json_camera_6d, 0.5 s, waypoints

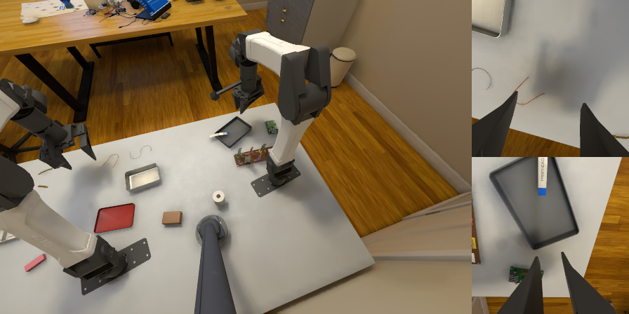R 14 -192 698, 6 43 90, -58 -72 38, 26. L -525 18 587, 2 52 86, -89 40 -23, 75. Camera 629, 0 -51 -86
{"right": {"position": [0.014, -0.192, 0.698], "rotation": [-0.813, 0.543, -0.208, -0.579, -0.723, 0.378], "gripper": 0.026}, "left": {"position": [-0.525, 0.018, 0.587], "rotation": [0.465, 0.754, -0.464, -0.885, 0.405, -0.229], "gripper": 0.075}}

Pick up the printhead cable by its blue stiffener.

{"right": {"position": [-0.031, -0.140, 0.728], "rotation": [-0.921, 0.374, -0.112, -0.383, -0.808, 0.447], "gripper": 0.026}, "left": {"position": [-0.525, 0.018, 0.587], "rotation": [0.465, 0.754, -0.464, -0.885, 0.405, -0.229], "gripper": 0.075}}
